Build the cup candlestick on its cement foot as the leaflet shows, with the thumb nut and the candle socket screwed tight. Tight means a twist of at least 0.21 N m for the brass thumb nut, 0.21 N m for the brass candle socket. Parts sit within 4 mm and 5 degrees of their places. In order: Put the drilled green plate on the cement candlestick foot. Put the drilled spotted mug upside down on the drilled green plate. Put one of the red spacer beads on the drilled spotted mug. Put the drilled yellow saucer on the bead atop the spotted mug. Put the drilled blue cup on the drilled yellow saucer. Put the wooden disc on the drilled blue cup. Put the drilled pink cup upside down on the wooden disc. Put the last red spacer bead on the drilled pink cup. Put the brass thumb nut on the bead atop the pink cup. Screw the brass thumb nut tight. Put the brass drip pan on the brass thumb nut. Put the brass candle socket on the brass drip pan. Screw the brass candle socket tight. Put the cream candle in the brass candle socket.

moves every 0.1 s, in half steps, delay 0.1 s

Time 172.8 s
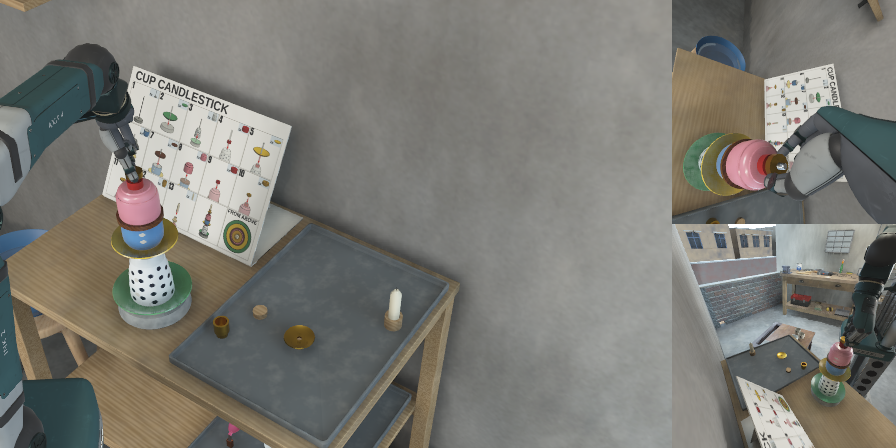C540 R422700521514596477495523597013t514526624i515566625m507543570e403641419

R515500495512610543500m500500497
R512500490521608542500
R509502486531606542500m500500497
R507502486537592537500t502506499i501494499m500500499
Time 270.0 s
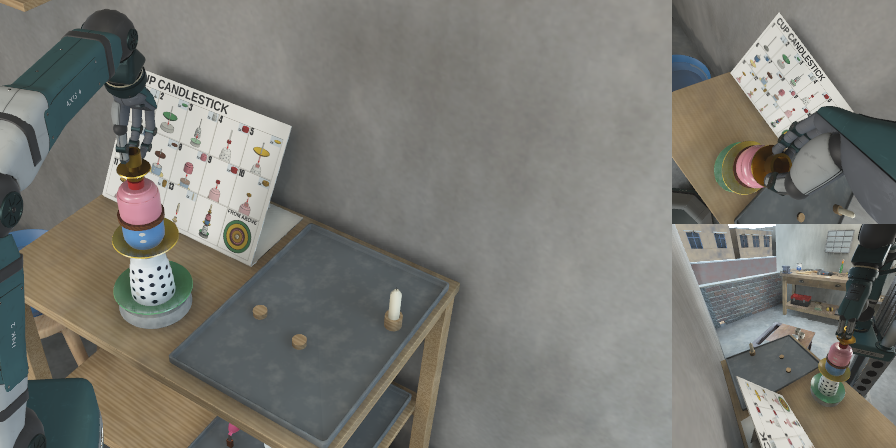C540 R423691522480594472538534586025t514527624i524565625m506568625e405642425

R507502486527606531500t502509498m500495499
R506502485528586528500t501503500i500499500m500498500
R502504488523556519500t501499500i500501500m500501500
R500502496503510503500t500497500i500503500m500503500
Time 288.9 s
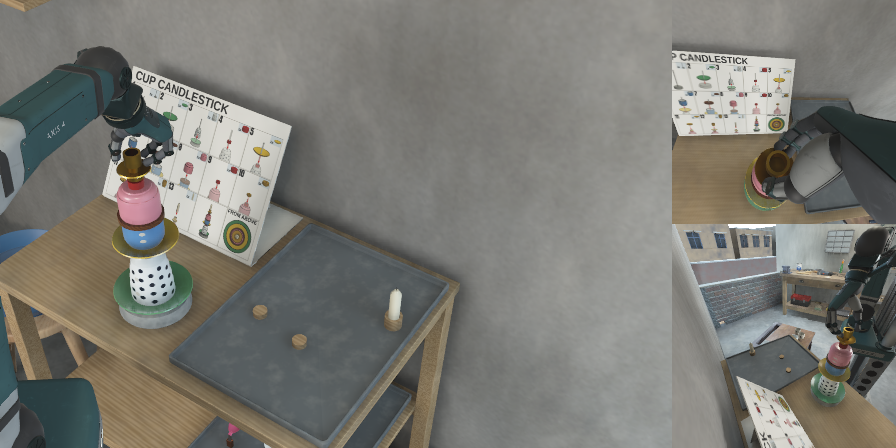C540 R423692521453587518582534546036t514521624i524572625m507573625e402639409

R496500511472428477500
R493498512472404472500m500501500
R489498511475392469500
R486500508484388468500
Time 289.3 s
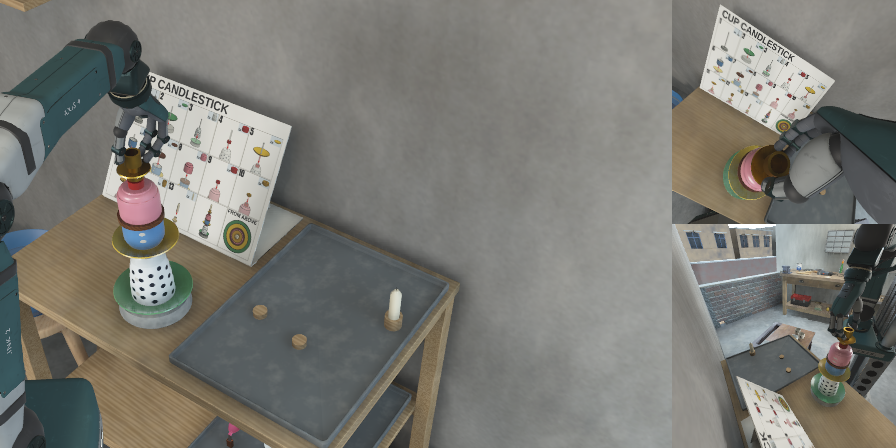C540 R424692521471593479551534579037t515521624i524573625m507573625e404641420

R484500503491386467500
R484500496497386467500t500505500i500495500m500495500
R487500495503390463500
R488502493510394461500t500505500i500495500m500495500
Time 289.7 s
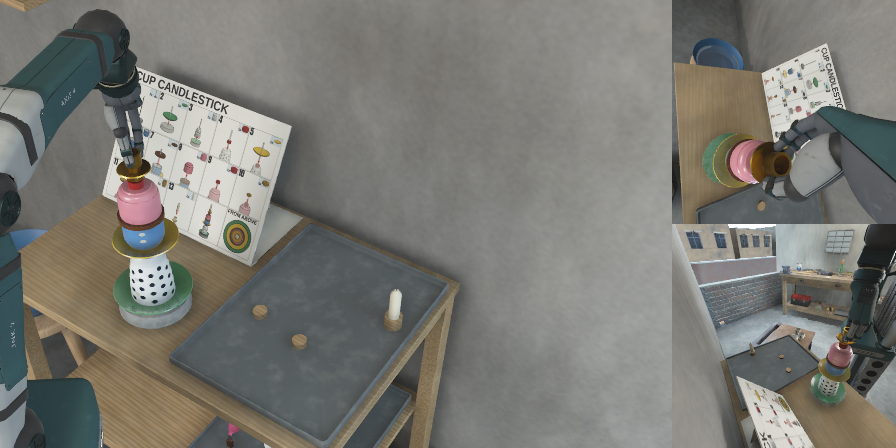C540 R423692521520593470484534593032t515523624i524570626m507571625e404642425

R488502491513416464500t500504500i500499500m500495500
R493500491514444475500t500502500i499498500m500499500
R499500497502488494500t500506499i499495499m500498499
R503498503490532515500t500507498
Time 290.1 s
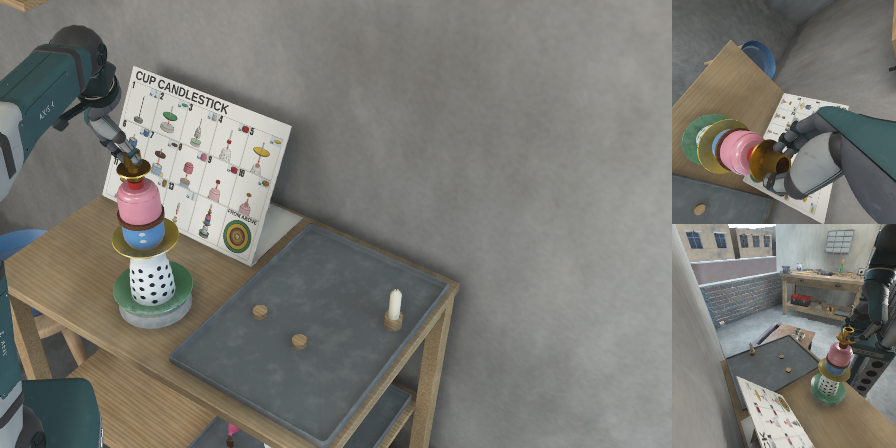C540 R422692521548587495447534577027t515526625i524569626m507568625e402640416

R507498509486572531500i499494498m500497498
R510498508488596538500
R513498505492610538500i499496499
R515498501499612536500i500498500
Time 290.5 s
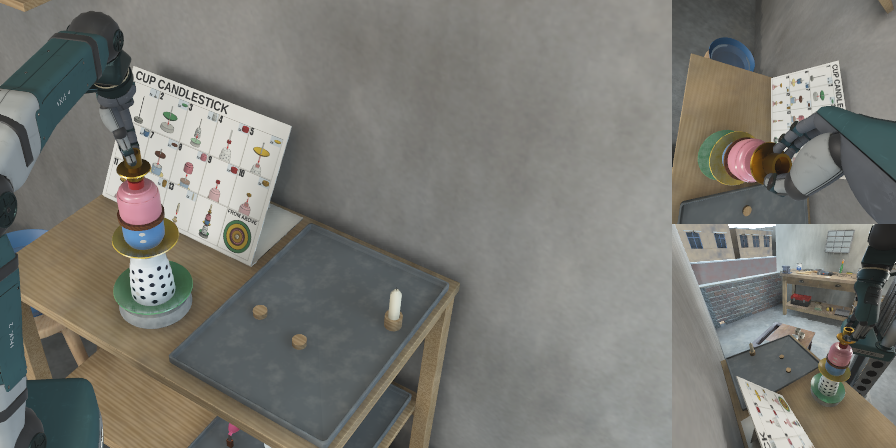C540 R422692522518593469486534593026t514526624i524567625m507568624e404642424

R514500497507612533500m500497500
R514500492512612532500
R511500489520612533500t502509498i499497499m500496499
R509502486527606531500t502507498
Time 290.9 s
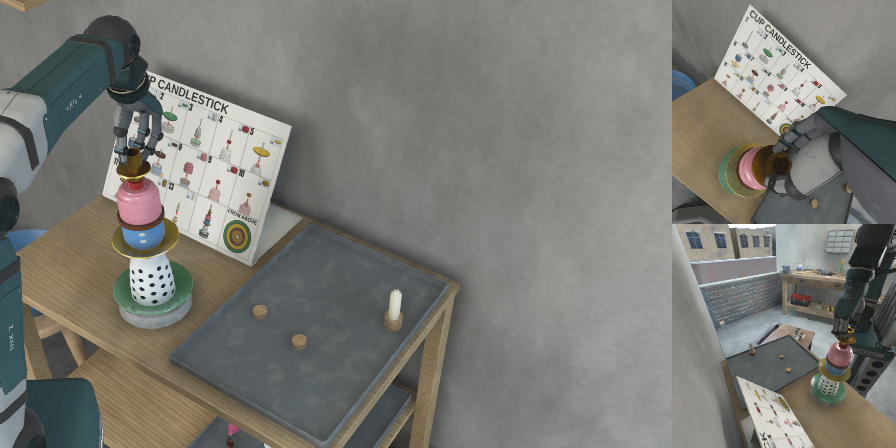C540 R423692522466593485560533573026t514526624i524567625m507568625e404641420

R507502486529584526500t501502500i500499500m500499500
R504502489523556519500t500498500i500502500m500501500
R501500496505512504500t499496500i500504500m500503500
R499500504485468490500t499496500i500504500m500503500
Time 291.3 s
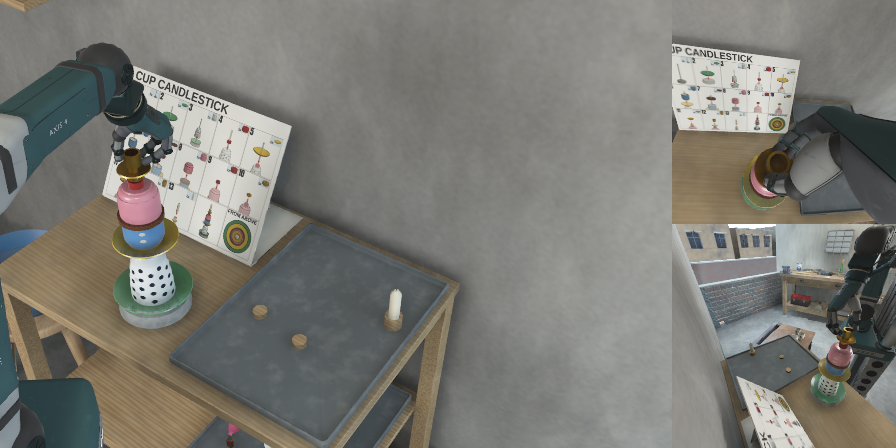C540 R423692521454587516581534548029t515525624i524568625m507570625e402639410

R498500512472430477500
R493500514470404472500t500498500i500502500
R489498511475390469500i500502500
R486500508484386468500t501499500
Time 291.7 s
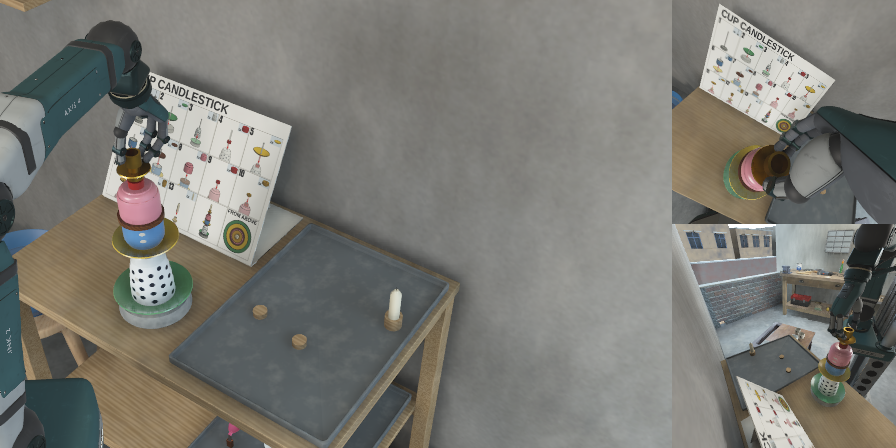C540 R423692521471593478551534579035t514522624i524572625m507572625e404641420

R487500501493386467500
R485500499497388467500t501505500i500496500m499496500
R485500494503388463500t501504500
R486502493510394461500t500504500i500495500m500496500
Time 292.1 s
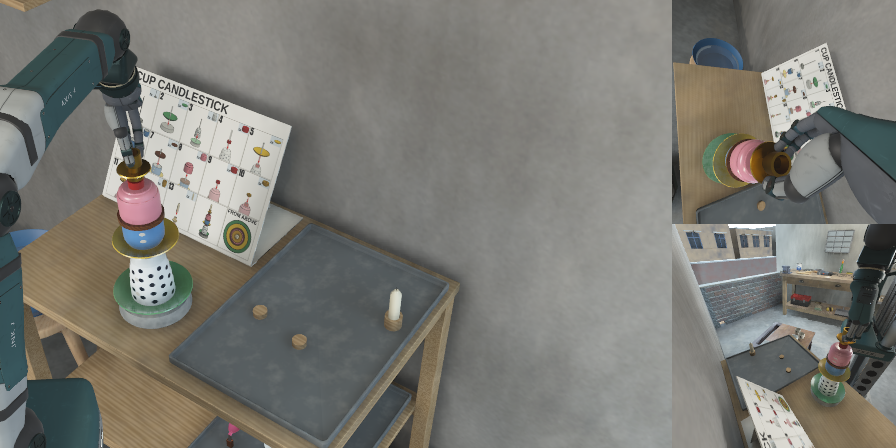C540 R423692521520593469484534593032t515524624i524571625m506571625e404642425

R489500489513416464500t500499500i500495500m500496500
R492500493514444475500i499500500m500499500
R498500499502488494500t500503499i500498499
R503500503490532515500t501509499i499496499m500498499
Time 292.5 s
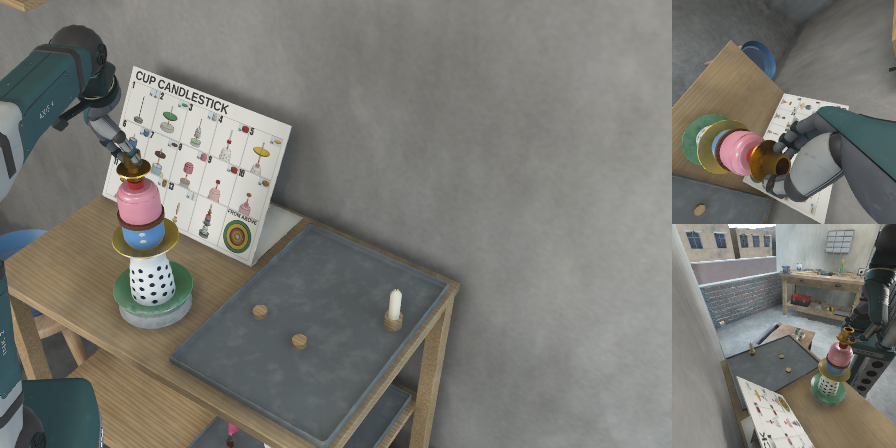C540 R422692521549587496445534577029t515524624i524569626m506568625e402640416

R508500507486572531500t501511498i500494499m500496499
R512498509488598538500
R513498505492610538500t501511498i499495499m500495499
R515500501499612536500i499495499
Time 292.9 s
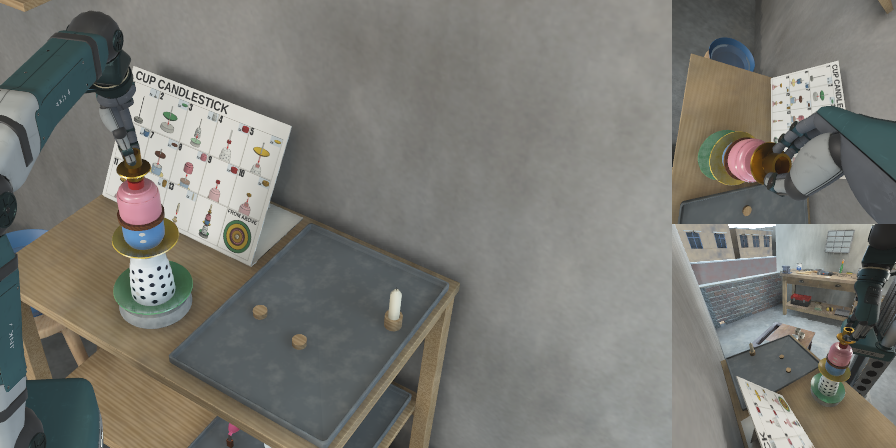C540 R423692522511594467495534594025t515527624i524566625m506568625e404642425

R514500497505612532500
R514502492512614532500t502511497m500494498
R511502489520612531500
R509502486527606531500t502509498i500498499m500495499
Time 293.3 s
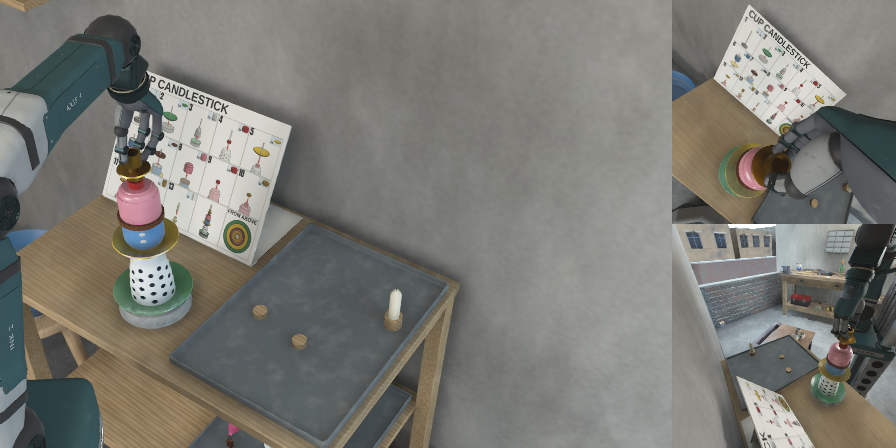C540 R423692522470593480553534578025t514527624i524566625m506568625e405642423

R505504487528584528500t501503500i500499500m500498500
R502504490523556519500t500499500i500501500m500501500
R500502496505512504500t500497500i500503500m500503500
R499500504485468490500t500495500i500505500m500505500
